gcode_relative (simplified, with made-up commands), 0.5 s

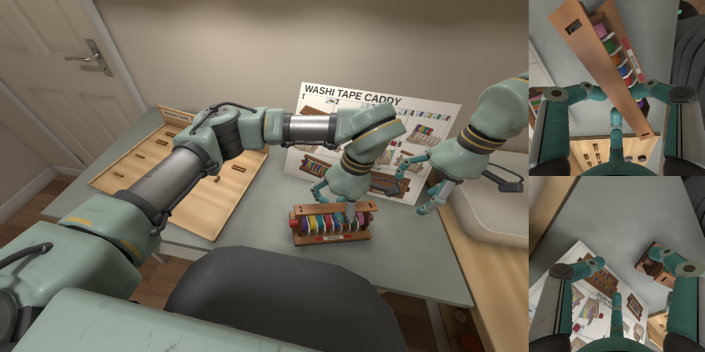R 464 -304 145, -2 6 -100, -27 96 6, 80, tips 0 -28 147, 50 29 147, -50 29 147. L 406 -104 99, -5 3 -100, -95 -30 4, 32, tips 0 28 133, 19 -11 132, -19 -12 132. Base. Head 12 50. Camera 102 13 547, 63 13 -76, 20 -98 0

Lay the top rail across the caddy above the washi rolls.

T1 G91 G1 X0.0 Y0.0 Z0.0 A0.0 B0.0 C0.0 S80.8
T2 G91 G1 X0.7 Y-1.8 Z-5.7 A0.0 B0.0 C0.0 S17.2
